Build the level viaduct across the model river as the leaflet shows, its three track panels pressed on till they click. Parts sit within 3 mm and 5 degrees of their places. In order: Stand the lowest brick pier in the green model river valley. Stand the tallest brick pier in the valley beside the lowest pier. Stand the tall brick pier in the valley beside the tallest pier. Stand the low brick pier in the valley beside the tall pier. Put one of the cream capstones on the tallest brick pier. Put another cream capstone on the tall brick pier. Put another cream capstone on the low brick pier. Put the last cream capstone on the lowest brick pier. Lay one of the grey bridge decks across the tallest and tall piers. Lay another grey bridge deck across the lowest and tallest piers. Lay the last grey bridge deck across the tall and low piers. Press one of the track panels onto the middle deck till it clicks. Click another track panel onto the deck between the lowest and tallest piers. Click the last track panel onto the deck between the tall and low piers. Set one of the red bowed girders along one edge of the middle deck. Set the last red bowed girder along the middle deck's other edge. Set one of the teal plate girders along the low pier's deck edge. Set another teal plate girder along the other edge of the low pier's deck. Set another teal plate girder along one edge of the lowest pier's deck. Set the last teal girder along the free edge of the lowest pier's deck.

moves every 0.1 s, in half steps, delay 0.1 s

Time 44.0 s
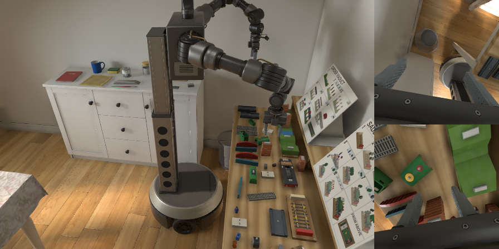C533 R606705537501600500597499474056e578604493 L617665718500600500493500400110e573561744

R456478438500492502500
R466492454500494502500
R477504470
R491506486
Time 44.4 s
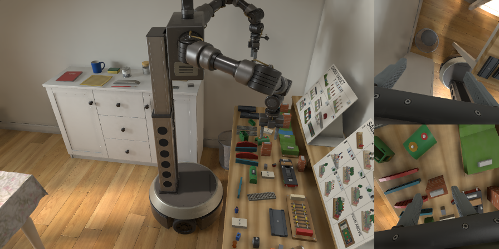C533 R598702527500600500598500478056e570602483 L617665718500600500493500400110e573561744

hold
R500500500
hold
R498500500500498500500
R500502500500494500500
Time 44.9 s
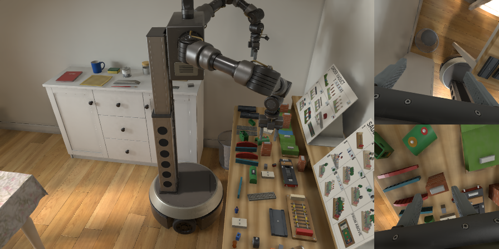C533 R598703527500600500598500478056e569602483 L617665718500600500493500400110e573561744

R502502500500488500500
R502502500500486500500
R502504500500486500500
R500512500
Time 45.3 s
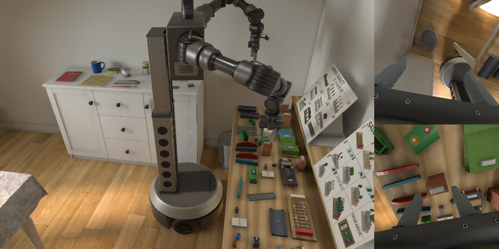C533 R598703526500600500599500485056e570602483 L617665718500600500493500400110e573561744

R500524500
R500538500
R500546498
R500540498
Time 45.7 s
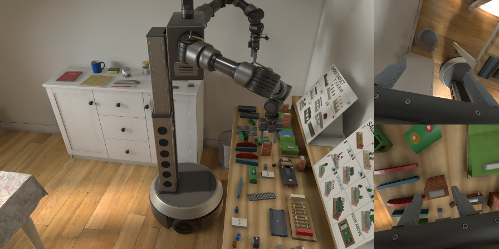C533 R598708526500600500599500488056e570605484 L617665718500600500493500400110e573561744

R500526500
R500512500500498498500
hold
hold
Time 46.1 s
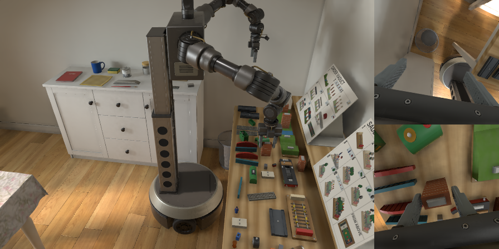C533 R599714526500600500599500489056e570609485 L617665718500600500493500400110e573561744

R500500500500500500460
R500500500500500500460
R500500500500500500460
R498500500500500500460
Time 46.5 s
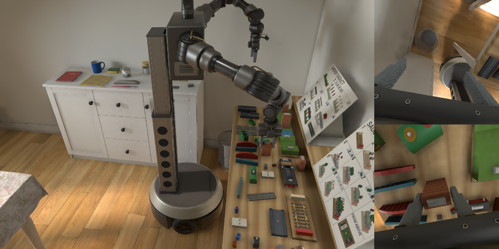C533 R599714526500600500599500489046e570609485 L617665718500600500493500400110e573561744

R498500500500502500490
R500500500500500500490
R500500500500500500490
hold
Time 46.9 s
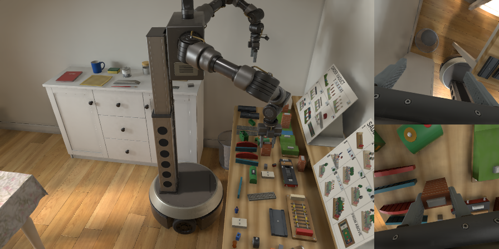C533 R598714526500600500599500489045e570609485 L617665718500600500493500400110e573561744

hold
hold
hold
R500486500
R500470502e504474497
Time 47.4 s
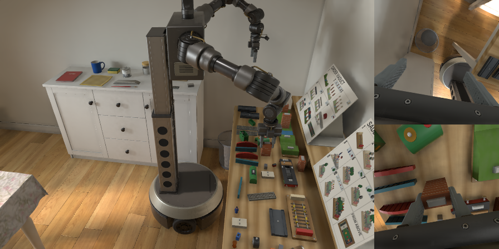C533 R598714526500600500599500489045e570609485 L617665718500600500493500400110e573561744

R507446505
R517430511
R541440528500504502500
R565466546500506502500
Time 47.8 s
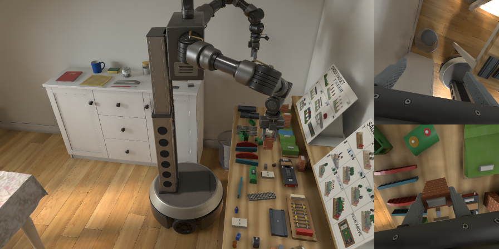C533 R601702528501600500599500489045e571602484 L617665718500600500493500400110e573561744

R579488555500506500500
R581500557500506500500
R578504553500506500500
R571504548500506498500
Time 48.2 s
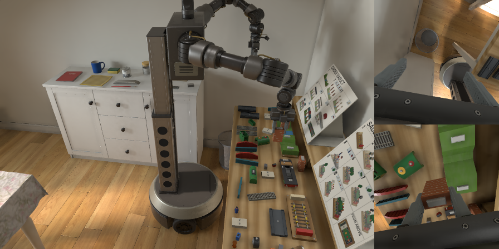C533 R620700541499600500599501483045e584601501 L618665718500600500493500400110e573561744

R552502536500506498500
R534500524
R515500511
R504500501
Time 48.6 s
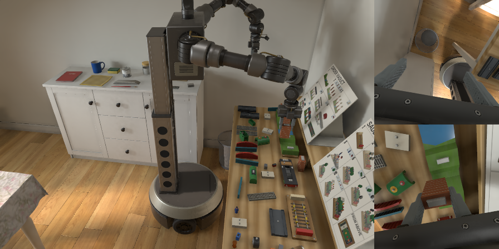C533 R627701546499600500598501480045e588602509 L617665718500600500493500400110e573561744

hold
hold
R508498511
R519498523
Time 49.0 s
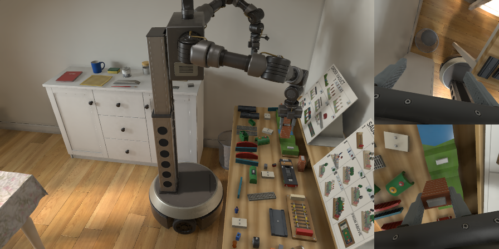C533 R628701546500600500598500480045e588602510 L617665718500600500493500400110e573561744

R533500540
R541504549
R532512538
R516522517500500498500
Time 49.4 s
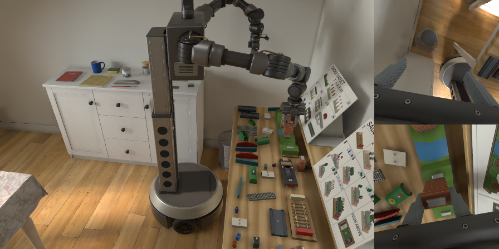C533 R635701555499600500598501481045e592603520 L617665718500600500493500400110e573561744

R505524503
R500520498
R500516500
R498514502
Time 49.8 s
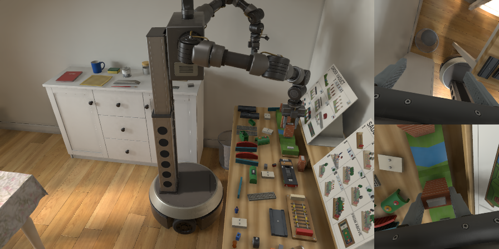C533 R636706556500600500598500480045e593607524 L617665717500600500493500400110e573561744

R500514502
R500514498
hold
hold
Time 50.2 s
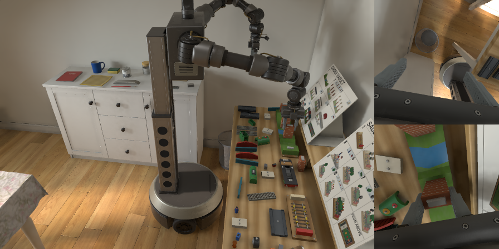C533 R636708556500600500598500481045e593608525 L617665718500600500493500400110e573561744

R500502498500500500511
hold
hold
R500498500
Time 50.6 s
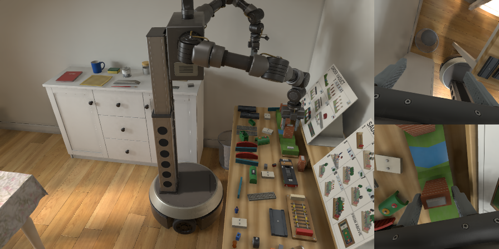C533 R636709556500600500598500481056e593609525 L617665718500600500493500400110e573561744

hold
R500498500
hold
hold
R500482500
